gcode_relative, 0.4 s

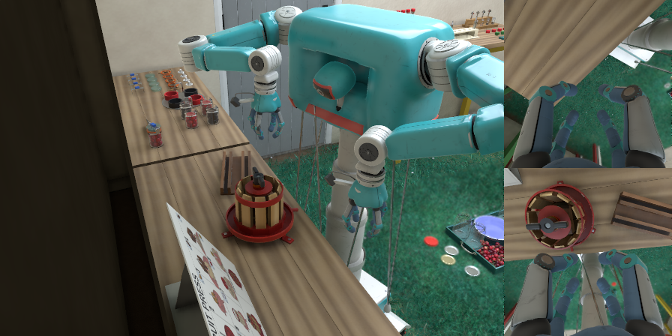R 286 -104 1100, 1 1 -100, -94 -35 -1, 42, tips 0 -28 123, 28 0 123, 0 28 123, -28 0 123. L 324 292 1019, 1 0 -100, -31 -95 0, 44, tips 0 29 123, 28 0 123, 0 -29 123, -28 0 123. Base. Camera 986 734 1664, -51 -67 -53, -78 62 -3

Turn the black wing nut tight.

T1 G91 G1 X-2.2 Y-1.5 Z1.5 A0.0 B0.0 C0.0 S41.6
T2 G91 G1 X0.0 Y0.0 Z0.0 A0.0 B0.0 C0.0 S43.8
